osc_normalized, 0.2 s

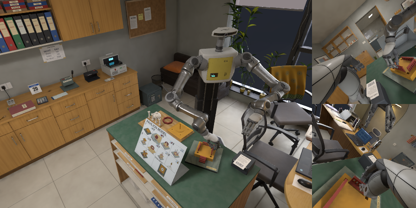R 690 -198 90, 6 4 -100, 44 90 6, 2, tips 18 46 131, 25 65 134, 6 63 133, -11 43 71. L 697 30 232, 28 -31 -91, -62 67 -42, 104, tips 9 10 133, 25 -112 135, 6 -113 135, -11 -113 131. Base. Camera 1665 -641 1183, -83 3 -56, 7 100 -5

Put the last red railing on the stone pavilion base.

[0.003, -0.001, -0.009, 0.000, 0.000, 0.000, 1.00, 0.000, 0.000, 0.000, 0.000, 0.000, 0.000, 0.000, 0.000, 0.000, 0.000, 0.000, 0.000, 0.000, 0.000, 0.000, 0.000, 0.000, 0.000, -1.00, 0.000, 0.000, 0.000, 0.000, 0.000, 0.000, 0.000, 0.000, 0.000, 0.000, 0.000, 0.000, 0.000, 0.000, 0.000]
